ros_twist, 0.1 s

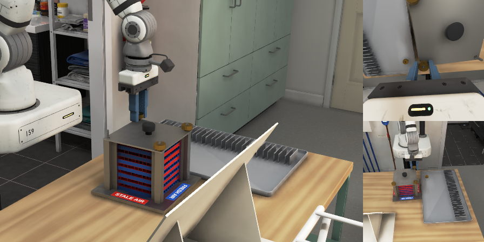R 447 60 158, 0 0 -100, -1 -100 0, 27. Base. Camera 1181 -1059 643, -45 82 -35, 87 49 3

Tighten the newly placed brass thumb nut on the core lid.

twist: {linear: {x: 0.000, y: 0.000, z: 0.000}, angular: {x: 0.00, y: -0.01, z: -2.14}}
gripper: {position: 0.021}
cmd_vel: {linear: {x: 0.000, y: 0.000}, angular: {z: 0.00}}
